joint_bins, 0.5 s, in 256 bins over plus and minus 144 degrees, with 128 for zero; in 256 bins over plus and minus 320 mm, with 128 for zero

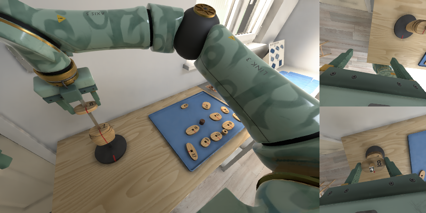R joints 127 3 -95 82 -114 102 42, 537 53 290, 28 2 -96, 8 -100 0, 65. L joints 139 59 -101 122 156 -120 103, 413 256 298, 0 0 -100, 0 -100 0, 110. Torso joints 219. Base. Head -28 42. Camera 193 -39 519, 66 -35 -67, -47 -88 0

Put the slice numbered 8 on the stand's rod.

126 130 123 144 110 121 149 147 128 128 128 128 128 128 128 255 128 128 128 128 128 128
